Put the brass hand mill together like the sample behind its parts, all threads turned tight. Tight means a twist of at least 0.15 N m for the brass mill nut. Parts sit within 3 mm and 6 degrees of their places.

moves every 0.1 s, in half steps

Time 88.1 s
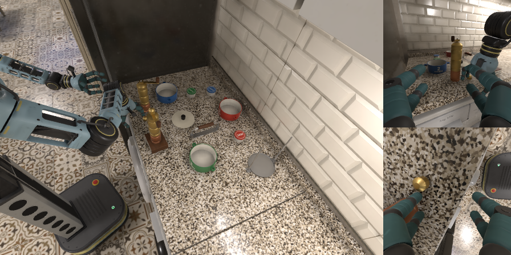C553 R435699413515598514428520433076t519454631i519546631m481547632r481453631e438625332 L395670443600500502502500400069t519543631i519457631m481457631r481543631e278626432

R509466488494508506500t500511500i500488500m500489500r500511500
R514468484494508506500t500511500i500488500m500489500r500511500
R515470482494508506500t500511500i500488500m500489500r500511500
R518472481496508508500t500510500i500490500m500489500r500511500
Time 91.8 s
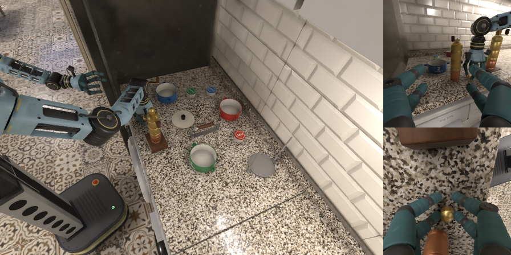C553 R452699410500600500408500460008t519487629i519511628m481517630r481482630e439621339 L395670443600500502502500400069t519543631i519457631m481457631r481543631e278626432

Rt500515493i500477487m500470484r500530485
Rt500505498i500492496m500476489r500524489
Rt500498501i500502501m500485495r500515495
Rt500492504i500511505m500495499r500505499
Rt500491504i500513505m500497500r500503500
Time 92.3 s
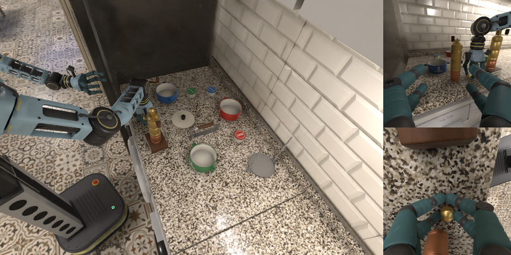C553 R452699410500600500408500460000t519490628i519506626m481517631r481482630e439621339 L395670443600500502502500400069t519543631i519457631m481457631r481543631e278626432

Rt500494502i500508503m500494498r500506498
Rt500502499i500497499m500488496r500512496
R499496496t500506498i500492497m500486495r500515495
R496480495t500507497i500489495m500483493r500517493
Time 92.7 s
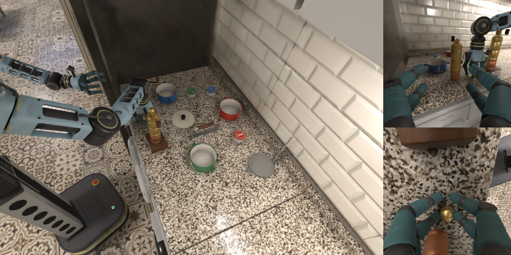C553 R452699410500600500408500460007t519487629i519510628m481517631r481482631e439621338 L395670443600500502502500400069t519543631i519457631m481457631r481543631e278626432

R494458494i500493497r500517494
R491428493t500494503i500510504m500499500r500502501
R488408491
R487392492500498500500
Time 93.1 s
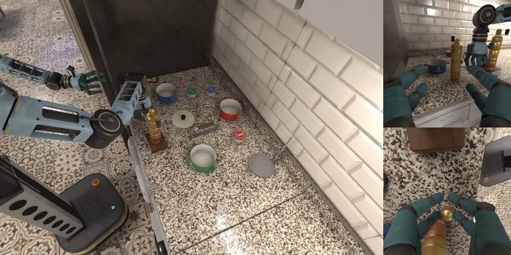C553 R451689409500600500408500460010t519486630i519511629m481518631r481481632e442619334 L395670443600500502502500400069t519543631i519457631m481457631r481543631e278626432

R487388492500492500500m500498500r500504499
R487406494500472500500
R490428497498448501500m500497500r500505499
R491446499498426501500r500505499
